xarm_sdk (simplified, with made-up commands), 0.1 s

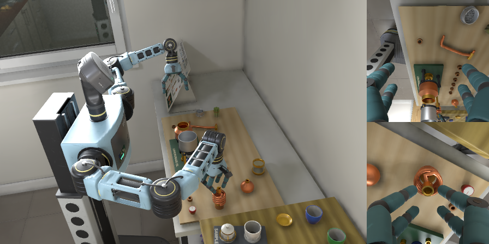R 469 -37 112, 0 0 -100, -76 -65 0, 29, tips 19 -23 131, 19 22 131, -19 23 131, -19 -22 131. L 253 530 221, 8 -33 -94, 97 23 0, 100, tips 18 59 131, 19 -58 131, -19 -58 131, -19 58 131. Base. Camera 521 -1026 1110, -13 81 -57, 99 10 -8
right.set_servo_cartesian([469.4, -36.9, 111.8, 180.0, 0.2, -49.3])
right.set_gripper_position(223)
right.move_thumb(18.6, -23.1, 131.3)
right.move_index(18.6, 22.4, 131.2)
right.move_middle(-18.6, 22.6, 131.0)
right.move_ring(-18.6, -22.1, 131.0)
left.set_servo_cartesian([253.2, 530.2, 220.8, -179.8, 20.1, 103.5])
left.set_gripper_position(760)
left.move_thumb(18.3, 58.5, 131.0)
left.move_index(18.6, -57.5, 130.9)
left.move_middle(-18.6, -58.1, 131.0)
left.move_ring(-18.6, 57.8, 130.9)
base.move(0.0, 0.0, 0.0)

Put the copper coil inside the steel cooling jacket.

right.set_servo_cartesian([469.4, -36.6, 110.0, 179.9, 0.3, -49.3])
right.move_thumb(18.6, -23.0, 131.3)
right.move_index(18.6, 22.3, 131.3)
right.move_middle(-18.6, 22.7, 130.9)
right.move_ring(-18.6, -21.4, 131.2)
left.set_gripper_position(762)
left.move_thumb(18.3, 58.5, 131.1)
left.move_index(18.6, -57.9, 130.8)
left.move_middle(-18.6, -59.0, 130.8)
left.move_ring(-18.6, 58.2, 130.7)
